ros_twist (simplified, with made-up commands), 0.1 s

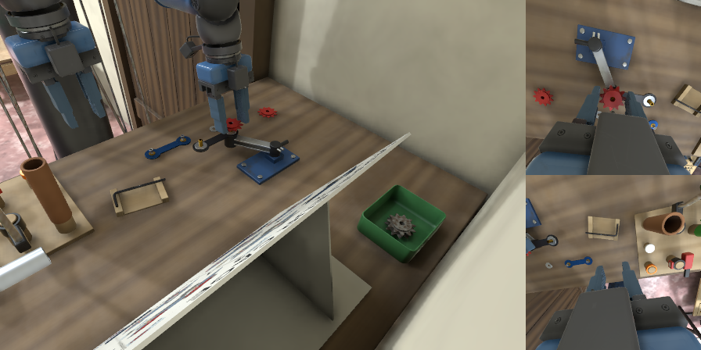R 303 -70 977, 8 6 -99, 1 -100 -6, 33. L 371 173 898, 19 0 -98, 2 -100 0, 47. Base. Camera 808 -184 1276, -51 53 -68, 68 73 6

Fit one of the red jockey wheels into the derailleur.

right_twist: {linear: {x: 0.000, y: 0.000, z: 0.000}, angular: {x: 0.00, y: 0.00, z: 0.00}}
right_gripper: {position: 0.033}
left_twist: {linear: {x: 0.000, y: -0.001, z: -0.026}, angular: {x: 0.00, y: 0.00, z: 0.00}}
left_gripper: {position: 0.038}
cmd_vel: {linear: {x: 0.000, y: 0.000}, angular: {z: 0.00}}
